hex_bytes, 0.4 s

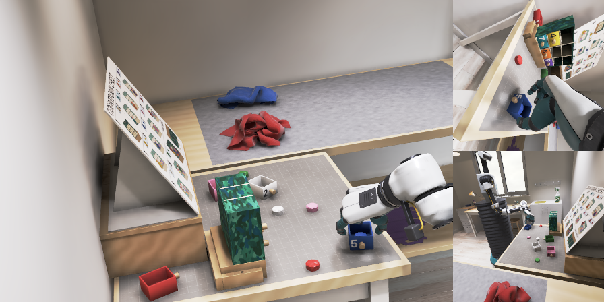R 201 725 1188, 6 82 56, -99 0 12, 38, tips 15 11 125, 15 84 126, 6 44 74, -10 40 66, -22 39 59. Base. Camera 772, -5 40 92, 99 11 0

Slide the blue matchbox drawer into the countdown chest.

8707FE8A380080080099A800800800800800800800800800800800800800800800800800800
